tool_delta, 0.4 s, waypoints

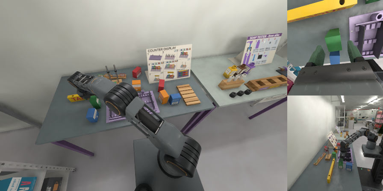R -361 571 433, -4 99 16, 98 1 21, 66. Base. Camera 709, 0 79 61, 100 0 0

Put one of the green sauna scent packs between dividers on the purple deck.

R502496523500500499489
